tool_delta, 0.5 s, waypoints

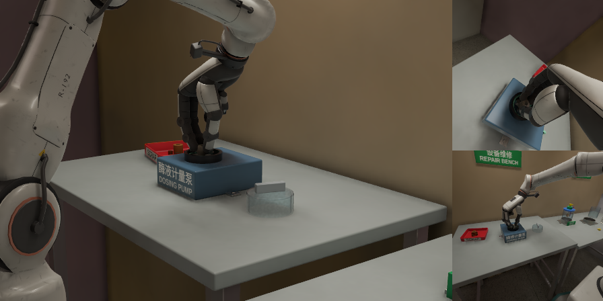R -51 313 1407, 2 100 -2, -61 3 79, 11, tips 21 47 175, 34 78 176, 7 82 176, -14 61 79, -31 59 72. Camera 408, 0 23 97, 100 0 0

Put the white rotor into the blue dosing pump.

R500499498497501500489t504533487i496487495m501484492r499500500l501500501
